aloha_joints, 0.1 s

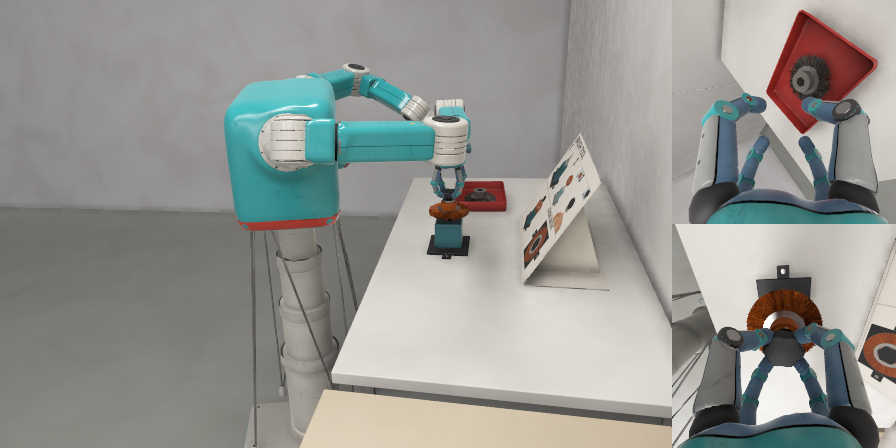R joints 86 16 -73 83 -95 89 -34, 417 37 163, -1 1 -100, 46 -89 -1, 34, tips 0 -24 122, 23 0 122, 0 23 122, -24 0 122. L joints 58 78 -69 122 -142 66 -45, 510 362 166, 65 13 -75, -29 -86 -41, 54, tips 0 34 123, 33 0 123, 0 -34 123, -34 0 123. Torso joints 479. Base. Camera 145 -1443 709, -2 92 -38, 100 -1 -8
[1.005, 1.361, -1.204, 2.127, -2.470, 1.148, -0.780, 0.43, 0.000, 0.034, 0.123, 0.033, 0.000, 0.123, 0.000, -0.034, 0.123, -0.034, 0.000, 0.123, 1.494, 0.274, -1.273, 1.445, -1.657, 1.547, -0.599, 0.27, 0.000, -0.024, 0.122, 0.023, 0.000, 0.122, 0.000, 0.023, 0.122, -0.024, 0.000, 0.122, 0.479, 0.000, 0.000, 0.000]

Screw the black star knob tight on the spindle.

[1.004, 1.361, -1.204, 2.127, -2.471, 1.147, -0.780, 0.43, 0.000, 0.034, 0.123, 0.034, 0.000, 0.123, 0.000, -0.034, 0.123, -0.034, 0.000, 0.123, 1.490, 0.268, -1.263, 1.439, -1.659, 1.558, -0.141, 0.15, 0.000, 0.006, 0.102, -0.018, 0.000, 0.089, 0.000, -0.018, 0.089, 0.018, 0.000, 0.089, 0.479, 0.000, 0.000, 0.000]
